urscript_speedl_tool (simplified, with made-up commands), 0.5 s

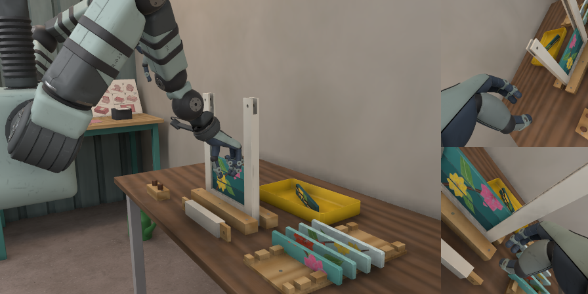R 7 258 900, 1 100 1, 87 -2 49, 19, tips 12 24 104, 20 55 106, 6 55 105, -8 34 55. L -205 37 1238, -1 100 0, -99 -1 -17, 30, tips 13 -18 104, 20 -61 105, 5 -61 105, -8 -34 55. Base. Camera 422, -1 21 98, 100 3 0

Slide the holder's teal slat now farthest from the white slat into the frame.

right: speedl(in_tool([-0.223, 0.037, 0.056, 0.01, -0.02, 0.00]), a=5)
right: rq_move(196)
right: set_thumb([0.000, 0.000, 0.000])
right: set_index([0.000, 0.000, 0.000])
right: set_middle([0.000, 0.000, 0.000])
right: set_ring([0.000, 0.000, 0.000])
left: speedl(in_tool([0.001, 0.000, 0.000, 0.00, 0.00, 0.00]), a=5)
left: rq_move(159)
left: set_thumb([0.000, 0.000, 0.000])
left: set_index([0.000, 0.000, 0.000])
left: set_middle([0.000, 0.000, 0.000])
left: set_ring([0.000, 0.000, 0.000])
set_base([0.000, 0.000, 0.000])
